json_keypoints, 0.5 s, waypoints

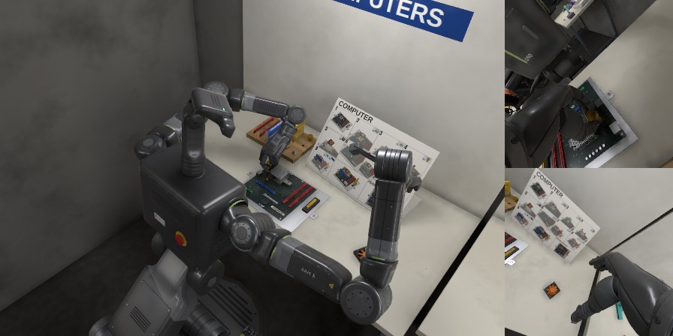R 341 -446 333, 0 0 -100, 100 0 0, 96, tips 15 -12 123, 21 106 124, 4 106 125, -13 107 122, -28 104 102. L 439 49 67, 1 1 -100, 99 -13 0, 23, tips 14 -29 124, 23 -67 125, 6 -68 125, -10 -43 56, -22 -42 51. Base. Camera -424 -666 1110, 53 49 -69, 69 -72 1
{"right": {"points": [341.1, -445.9, 453.3, 282.9, -445.6, 333.4, 398.9, -445.6, 333.2], "thumb": [14.9, -12.0, 123.1], "index": [21.1, 105.6, 124.2], "middle": [3.9, 106.3, 125.3], "ring": [-12.6, 106.7, 121.6], "little": [-28.2, 104.3, 102.2]}, "left": {"points": [438.5, 48.6, 186.7, 460.6, 46.3, 66.8, 417.7, 52.2, 66.6], "thumb": [14.0, -29.1, 123.8], "index": [23.4, -66.6, 124.9], "middle": [5.8, -68.4, 125.3], "ring": [-10.1, -43.2, 55.9], "little": [-21.7, -41.6, 51.2]}, "base": [0.0, 0.0, 0.000]}

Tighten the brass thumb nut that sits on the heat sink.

{"right": {"points": [341.3, -443.8, 453.9, 283.1, -443.8, 334.0, 399.1, -443.8, 333.8]}, "left": {"points": [439.2, 49.2, 187.2, 455.2, 72.1, 67.4, 422.6, 28.7, 67.0], "thumb": [14.7, -21.7, 123.8], "index": [23.5, -70.6, 125.0], "middle": [5.8, -72.4, 125.3], "ring": [-10.0, -39.5, 62.6], "little": [-20.9, -39.4, 57.7]}, "base": [-0.1, -0.1, 0.000]}
